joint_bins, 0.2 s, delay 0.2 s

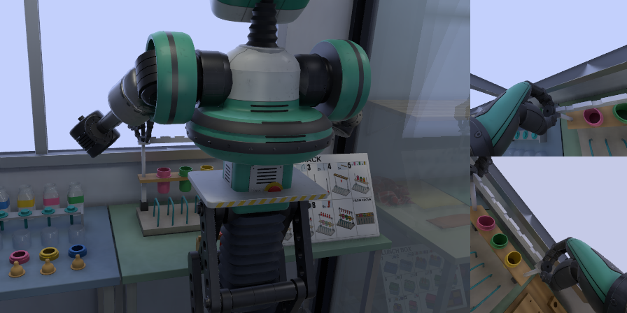R joints 51 35 -52 91 45 -68 22, 571 -126 291, 0 -1 -100, 94 35 -1, 19, tips 16 31 124, 24 65 125, 6 65 125, -10 40 60, -21 39 54. L joints 45 29 -44 93 19 -88 58, 569 172 289, 0 -1 -100, -94 -34 0, 18, tips 15 -31 123, 23 -62 125, 6 -67 125, -10 -40 62, -21 -40 55. Torso joints 441. Base. Camera -945 391 724, 89 -33 -31, -32 -94 6

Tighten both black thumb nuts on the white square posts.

126 119 127 131 97 105 178 9 128 127 129 128 129 129 128 129 129 128 128 128 128 129 127 126 139 132 128 158 154 80 8 127 131 130 129 127 129 128 126 129 128 128 127 128 128 127 128 128 128 128
